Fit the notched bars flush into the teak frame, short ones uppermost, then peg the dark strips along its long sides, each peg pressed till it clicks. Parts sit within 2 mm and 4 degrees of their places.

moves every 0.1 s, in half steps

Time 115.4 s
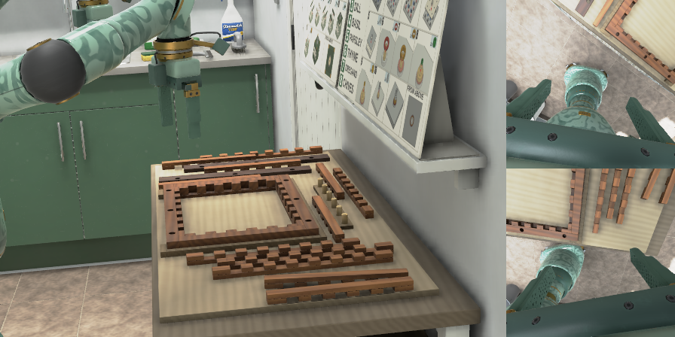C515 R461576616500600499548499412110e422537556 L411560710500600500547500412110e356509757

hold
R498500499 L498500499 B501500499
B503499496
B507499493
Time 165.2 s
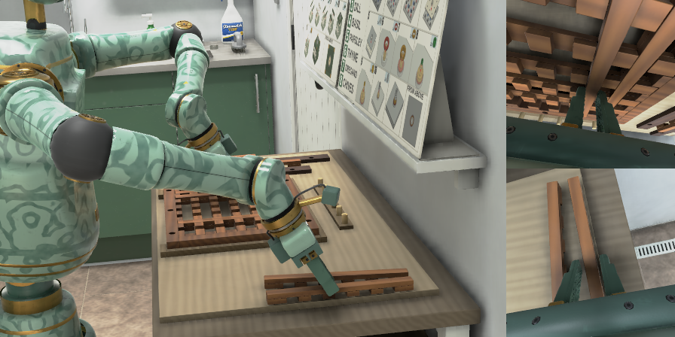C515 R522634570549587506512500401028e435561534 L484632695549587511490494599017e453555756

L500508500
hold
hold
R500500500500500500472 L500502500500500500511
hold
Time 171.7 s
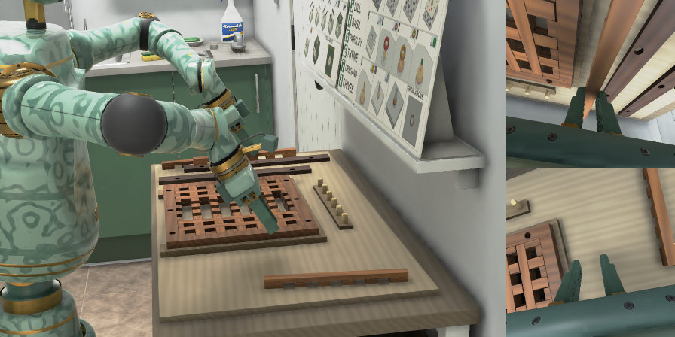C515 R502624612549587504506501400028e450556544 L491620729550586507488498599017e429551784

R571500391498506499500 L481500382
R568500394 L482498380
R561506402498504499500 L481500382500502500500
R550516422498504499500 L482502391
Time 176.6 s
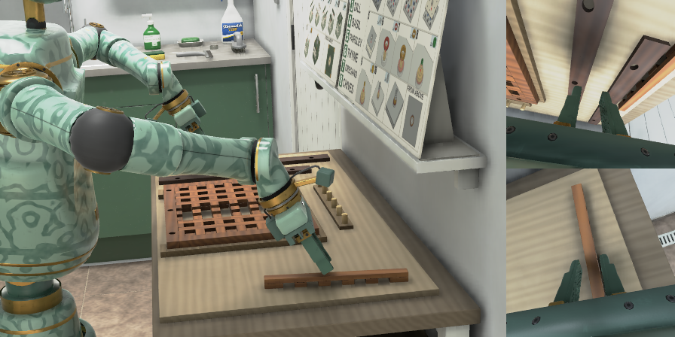C515 R521630583549587501501500400028e441560538 L464623754549587505489500599028e387558800

L469506610e378532492
L473516592
L479526567502500501500
L488530542
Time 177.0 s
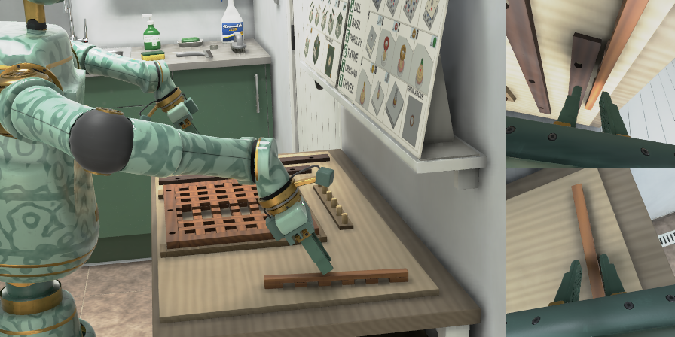C515 R521630583549587501501500400028e441560537 L458627773549587506489500599028e367563798

L494526517
L499518504
hold
hold
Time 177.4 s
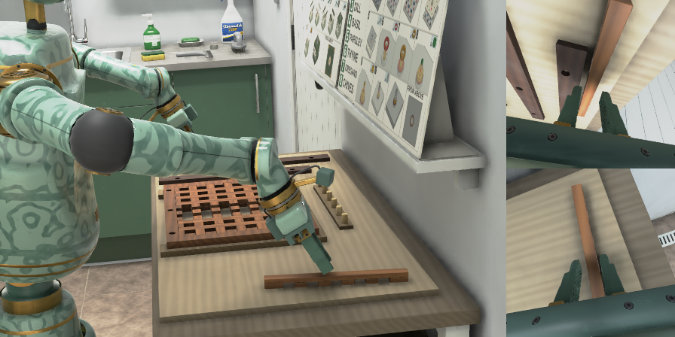C515 R522630583549587501501500400028e441560537 L457631775549587506489499599028e366563798

hold
L498504499
L500510500
L500516500
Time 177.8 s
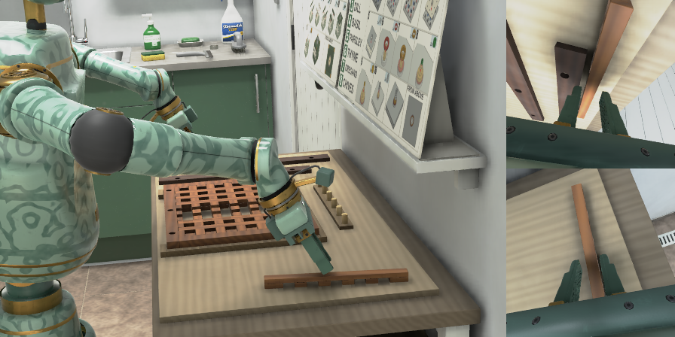C515 R521630583549587501501500400028e441560537 L457632775549587506489499599028e367563798

L500518500
L498512499
L498504499500500500472
L500500500
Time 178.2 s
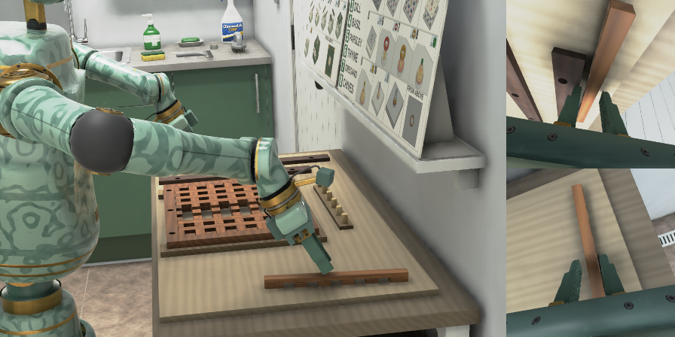C515 R521630583549587501501500400028e441560537 L457634775549587506489499599017e368563799

L500500500
hold
L500498500
L500490500
L500478500
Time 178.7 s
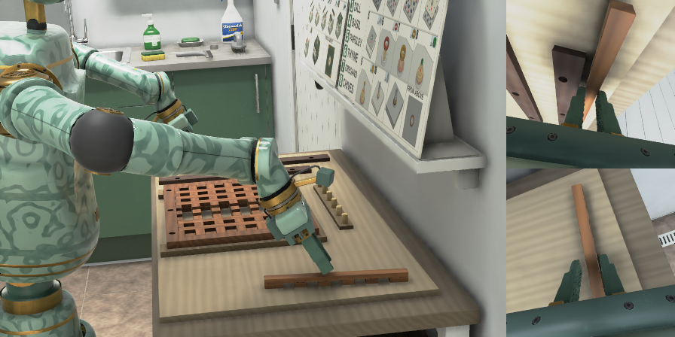C515 R522630583549587501501500400028e441560537 L457633775549587506489499599017e367563799

L500462494
L504448487
L516448465
L529454438
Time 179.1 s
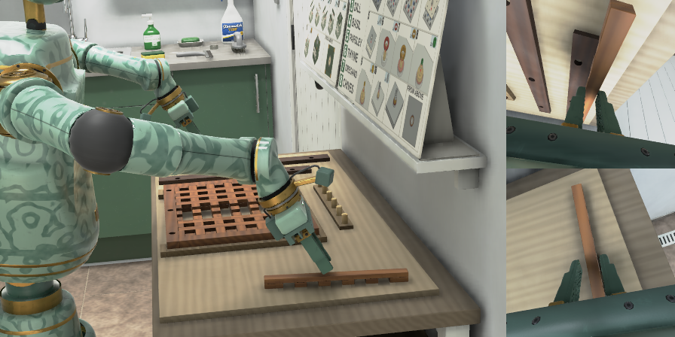C515 R521630583549587501501500400028e441560537 L460623770549587506489499599017e368562799

L544466414501500498500
L550478397501500498500
L549488388
L545492384
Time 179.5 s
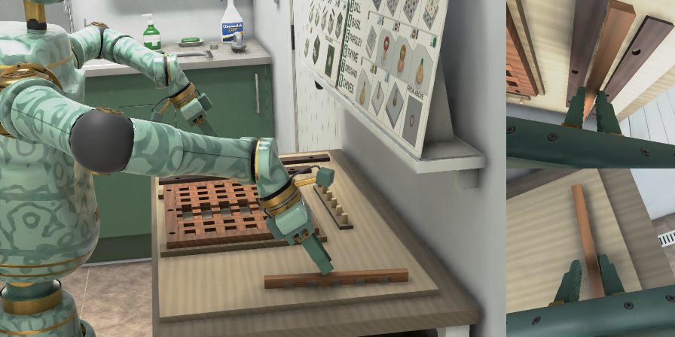C515 R522630583549587501501500400028e441560537 L470619749549587507488498599017e393557799

L540496383499500497500e647472459
L535498379
L527498376
L521498376
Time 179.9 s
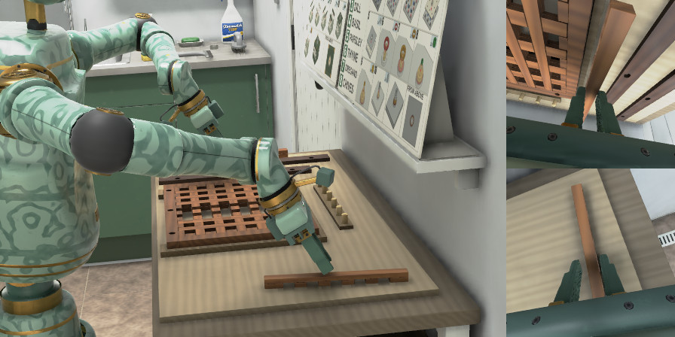C515 R522630583549587501501500400028e441560537 L478619724550586507488499599017e424552788

L513500375501502498500
L504500375
L498498375499500497500
L494498375
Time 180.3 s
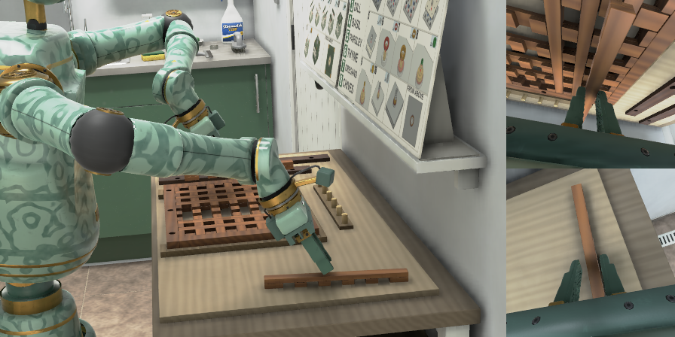C515 R522630583549587501501500400028e441560537 L479619698552585507488498599017e447549765

L489502382
L488508392
L489516414
L491522440499502497500
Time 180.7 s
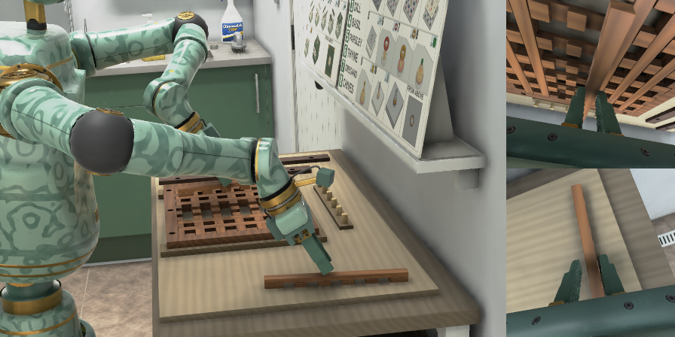C515 R522630583549587501501500400028e441560537 L477621677552585507488499599017e457548741

L493524470
L497522490
L500512500
L500504500
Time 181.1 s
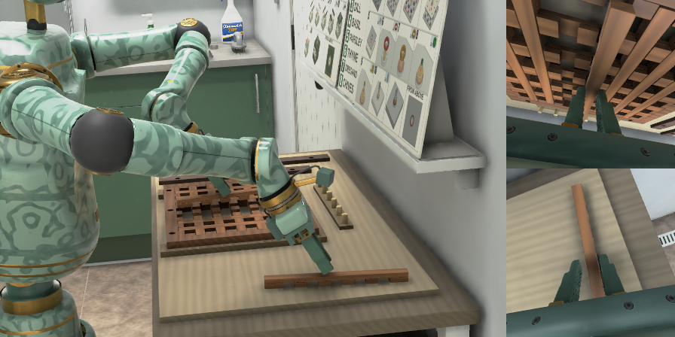C515 R522630583549587501501500400028e441560537 L477625674553585506489499599017e459552737

hold
hold
R500502500 L497502501498500499500
R503508499 L498504499496500501500
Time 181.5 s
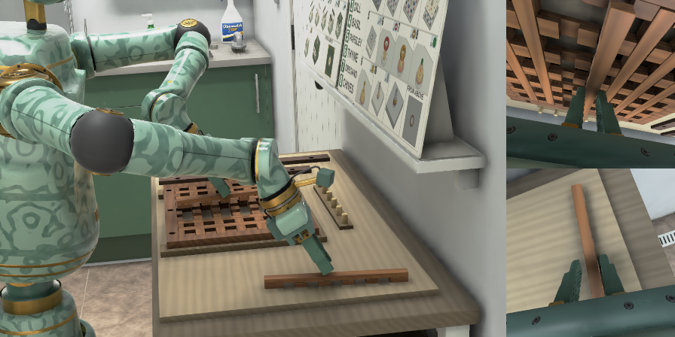C515 R522631583549587501501500400028e441560537 L477626674553585506489500599017e459552737

R503518499 L498508499496500501500
R500522500e505502504 L500510500
R497514501e505498504 L497510501
L494506500
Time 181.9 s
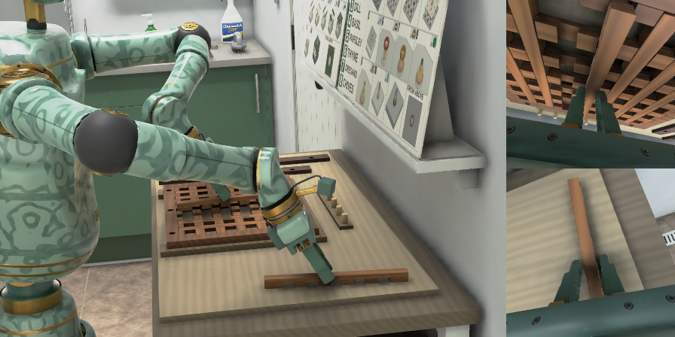C515 R522634583549587501501500400028e442560538 L477628674553585504489502599017e459554738

L494506500
L498508499499500504500
L500510500
L502512501499500504500
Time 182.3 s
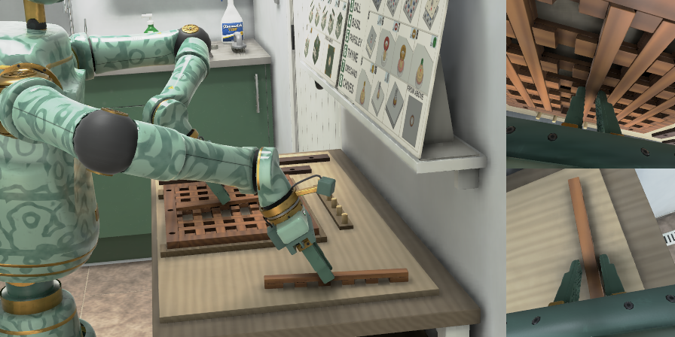C515 R522634583549587501501500400028e443560538 L476630674551586504489502599017e459555738

L502514501
R500500500 L500512500
L500508500
hold
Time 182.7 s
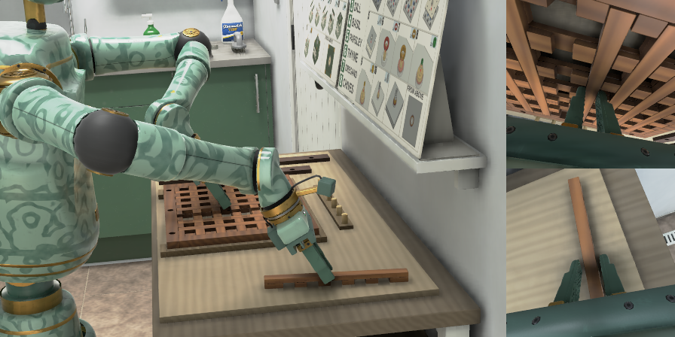C515 R522634583549587501501500400028e443560538 L477632674550586504489502599017e459557738

hold
R500498500500500500472 L498500499500498500510
hold
L500500500500500500500
hold
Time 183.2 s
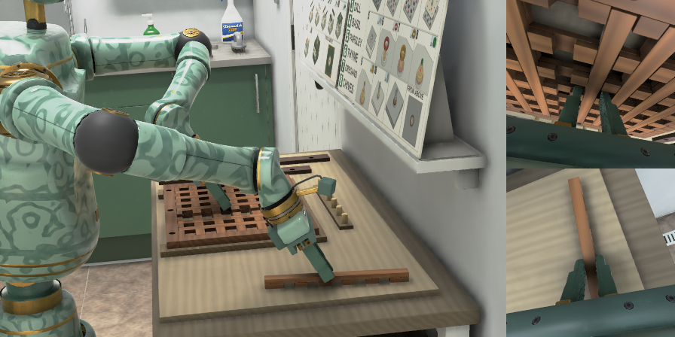C515 R522634583549587501501500400017e443560538 L477632674550586504488502599027e459557738

L499496502
R498490499 L497488501
R497478501 L499478502
R496460505 L500470513499500502500
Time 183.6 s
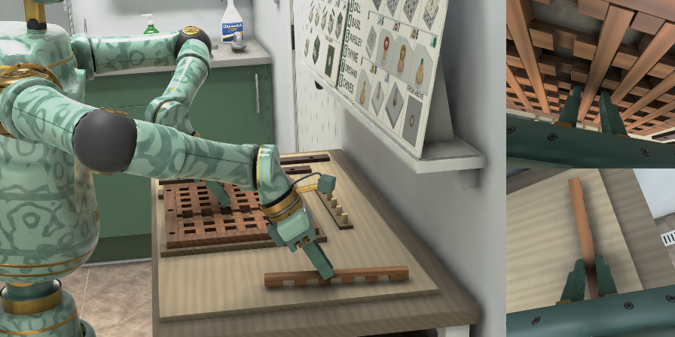C515 R522632583549587501501501400017e442560538 L477630674550586504489502599027e459556739

R493448515 L500464532500500506519
R481446536498498499500 L500472561500500513500
R466454562 L503480590500502519500
R453466588499498497500 L505490611498502525500
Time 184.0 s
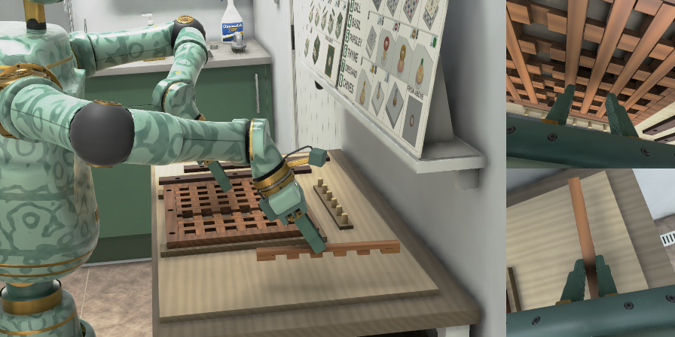C515 R518622590550587501502500400017e442557538 L477624686543590504489501599046e454551752

R446478604501496498500e537484529 L504496624497502527500
R444490610500494500500 L505500628499500527500
R441496611500494500500 L504498630500500525500
R439498612 L504498630499502527500
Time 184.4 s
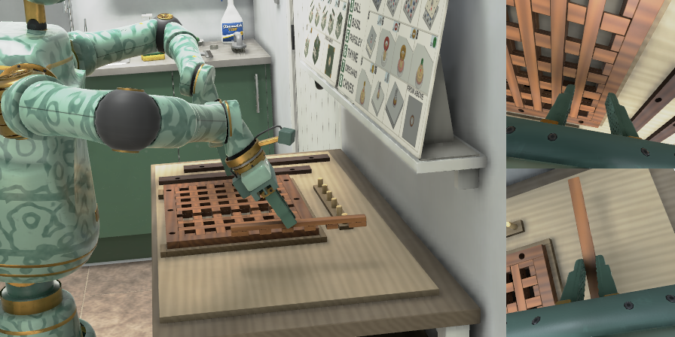C515 R506620612550586502505499400017e451554545 L478624713524597502489501599046e438552776

R439498612501496498500 L503500628499502527500
R440500615501496498500 L504508624500502525500
R441500613501496498500e566486598 L504516613501502523500
R439500612502496501500e560482615 L504530588502502520500
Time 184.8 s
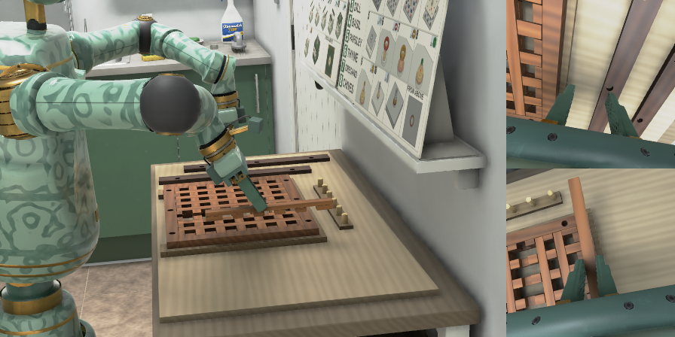C515 R493620635552586503508499400017e465552563 L478626739506600501490500600046e425554787

R439500610500494500500 L502540558502500513500
R443502605 L500538530
R449506595503496499500 L501528511
R458514574503496499500 L500514500
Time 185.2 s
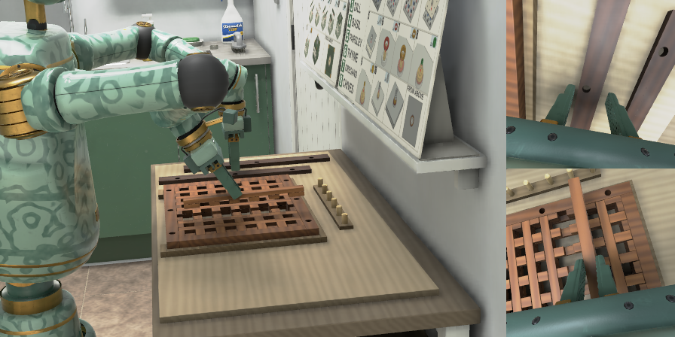C515 R481620657552585505511499401017e474550589 L478633747499600501491499600046e424558788

R469520553
R484522528
R494520511
R498512499
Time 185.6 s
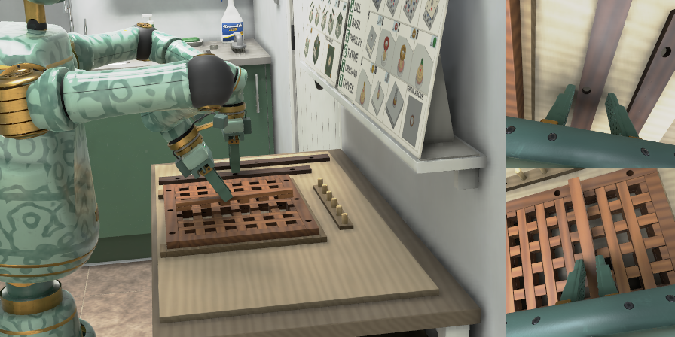C515 R477625665552585506512499401017e475553598 L479634747500600501491499600046e424558788

hold
R498500499
hold
R500500500 L498500499
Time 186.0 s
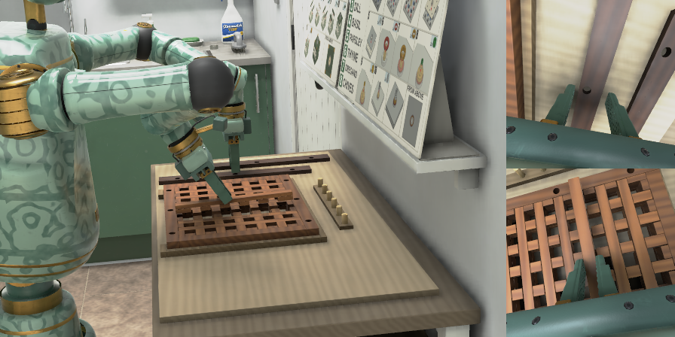C515 R477625665552585506512499401017e475553598 L479634747500600501491499600046e424558788

R503506499502498501500 L498504499500502500500
R505510497506498500500 L497508501
R505512497 L500514500
R501512498 L500516500
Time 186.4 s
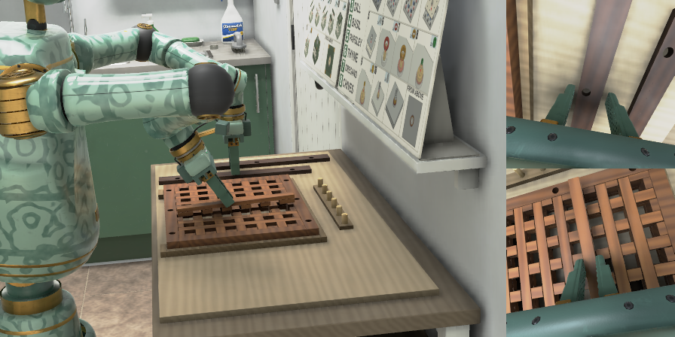C515 R478627664552585509513502401017e475556596 L478636747500600501491499600046e424559788

R496510501 L500516500
R494506500 L497512501
R496506499499500502500 L498506499
R498506499499500504500
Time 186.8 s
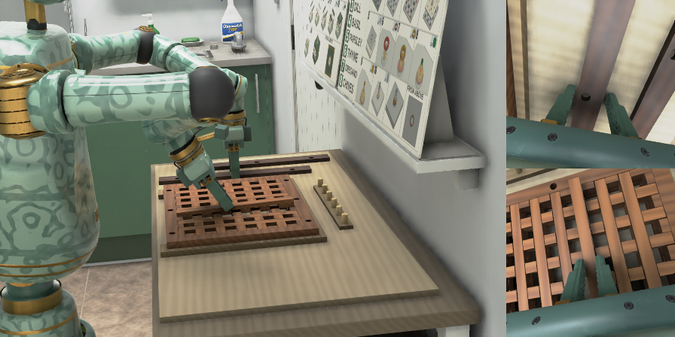C515 R477629664551585508513502401017e475557596 L478639747500600501491499600046e424560788

R500510500501500504500 L500500500
R500514500501500504500
R500514500
R500512500
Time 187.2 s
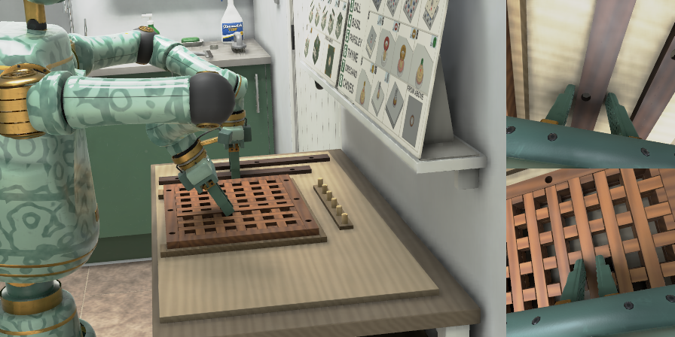C515 R478632664549587508513502401017e475559596 L478639747500600501491499600046e424560788

R500508500
hold
hold
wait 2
R500506500499500502510 L500498500500500500460
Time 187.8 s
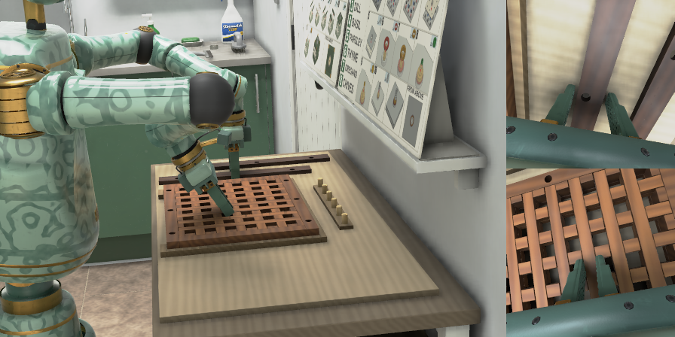C515 R477632664550586508513502401017e475559596 L478639747500600501491499600046e424560788

L500498500500500500460
L500500500500500500460
L500500500500500500490
L500500500500500500490
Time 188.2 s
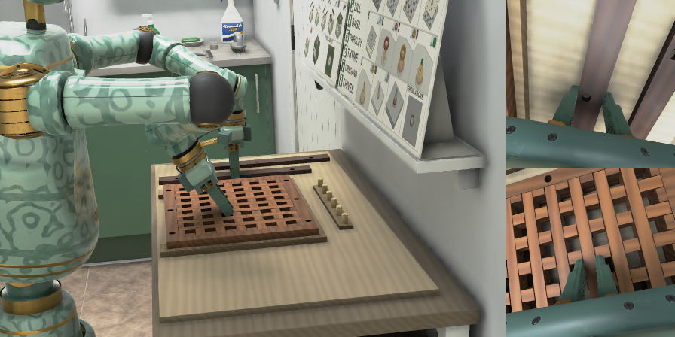C515 R477632664549587508513502401024e475559597 L478639747500600501491499600035e424560788

L500500500500500500490
R501500498 L500494500
R501490498 L500486500
R510474497502498501500 L501472496
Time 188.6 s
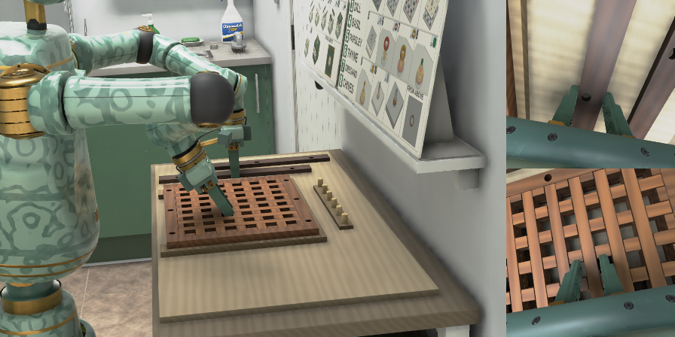C515 R477632664549587507513501401027e475559596 L478637747500600501491499600036e424560788

R521460494502496501500 L500458494500496500500
R544464488499492504495 L506452481500488500500
R573474483498486506500 L517456463500476500500
R601486475497480508500 L527466444500464500500
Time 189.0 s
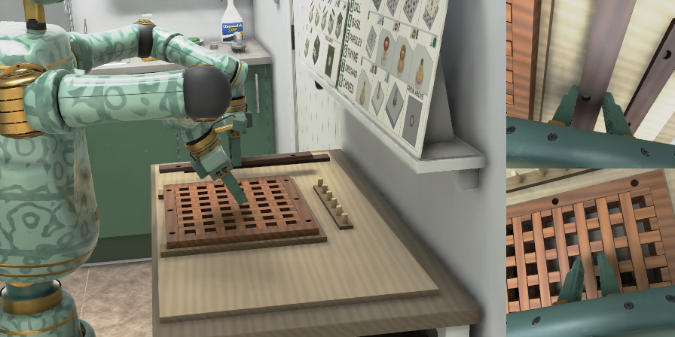C515 R487625663546588510519501402022e474555588 L480629743500600501482499598036e426555786

R618494470497478509500 L533478429500454500500e555474455
R624496470497476509500 L535486423500450500500e561474445
R627498469495476509500 L537490422500448500500
R622500470496476507500 L538494420498446499500
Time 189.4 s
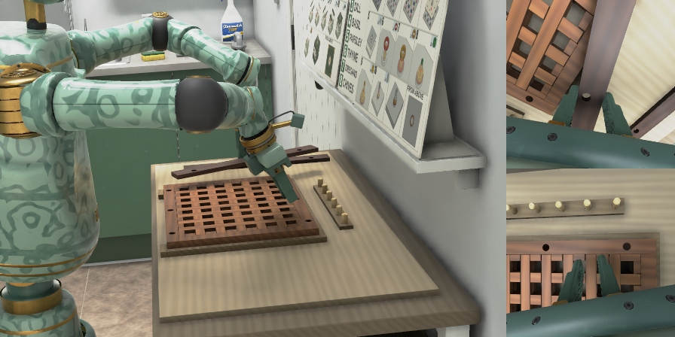C515 R512624657538591514534501406022e472558580 L488625728499600502449498586036e439550776

R615500471496476507500 L538498420498446499500
R599502476496480505500 L537498422500448500500
R578506482497484503500 L537498422501448498500
R551512488497490501500 L535498421501448498500
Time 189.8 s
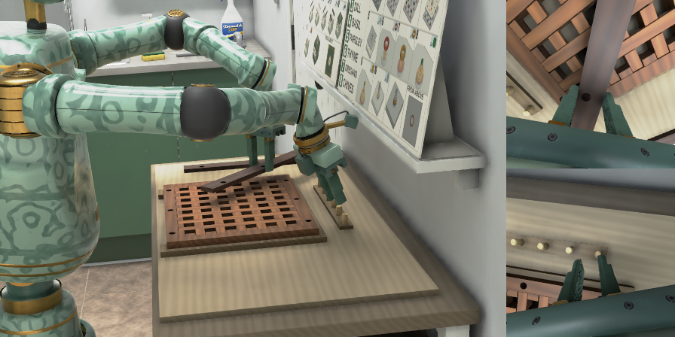C515 R534625652531594517548500412022e473562585 L496625711499600502420498560036e450549761

R523516495 L535498421498448499500
R506516500500498500500 L536498419498446499500e532492418
L536498419501446498500e528490410
L535498421501448498500
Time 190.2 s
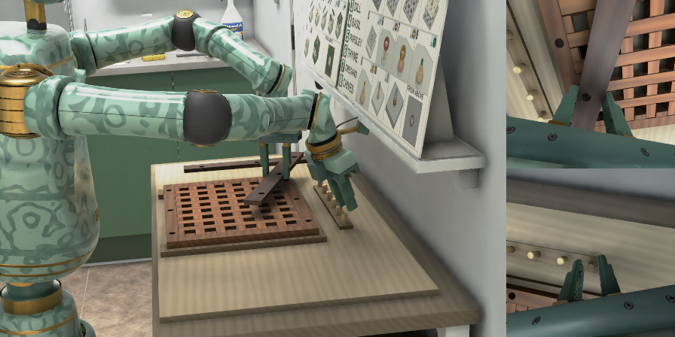C515 R537628651530594518550501413022e474565587 L504625694499600501403499524036e457547743

L533500427500452500500
L527506438498458499500
L523510451499468497500
L515514469501478498500
